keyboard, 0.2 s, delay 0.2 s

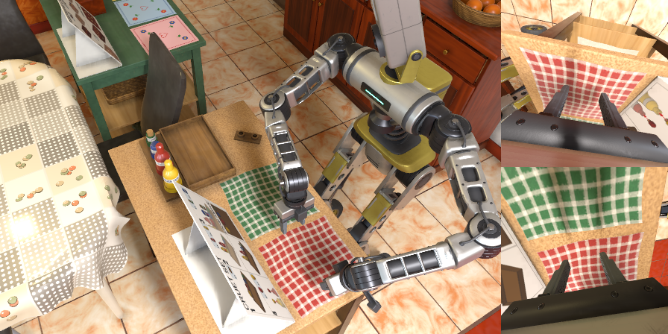R 133 1114 669, 4 100 -7, 86 0 50, 56. L 236 1117 492, -17 92 35, -90 0 -44, 56. Base. Camera 1181, 0 78 63, 100 0 0

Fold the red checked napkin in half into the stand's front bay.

R> d1 s1
